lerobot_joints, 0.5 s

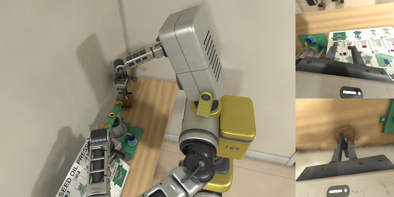R joints 80 52 -95 79 -93 76 -158, 502 -337 104, 0 0 -100, -9 100 0, 19. L joints 102 53 -97 123 97 -88 48, 363 186 242, 0 0 -100, 35 94 0, 44. Torso joints 466. Base. Camera 79 511 1049, 21 -64 -74, -97 -24 -7
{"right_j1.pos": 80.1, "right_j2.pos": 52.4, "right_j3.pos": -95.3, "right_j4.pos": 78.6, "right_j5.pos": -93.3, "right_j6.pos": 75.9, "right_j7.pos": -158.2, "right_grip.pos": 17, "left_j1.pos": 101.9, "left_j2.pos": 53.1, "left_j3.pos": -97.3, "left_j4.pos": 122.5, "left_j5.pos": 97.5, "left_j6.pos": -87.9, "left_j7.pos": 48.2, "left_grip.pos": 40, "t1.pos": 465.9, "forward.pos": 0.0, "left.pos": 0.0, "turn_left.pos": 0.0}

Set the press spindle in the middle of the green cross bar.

{"right_j1.pos": 84.6, "right_j2.pos": 53.8, "right_j3.pos": -95.0, "right_j4.pos": 81.0, "right_j5.pos": -91.6, "right_j6.pos": 80.1, "right_j7.pos": -157.6, "right_grip.pos": 0, "left_j1.pos": 101.9, "left_j2.pos": 53.1, "left_j3.pos": -97.3, "left_j4.pos": 122.5, "left_j5.pos": 97.4, "left_j6.pos": -87.9, "left_j7.pos": 48.2, "left_grip.pos": 40, "t1.pos": 466.3, "forward.pos": 0.1, "left.pos": 0.0, "turn_left.pos": 0.0}
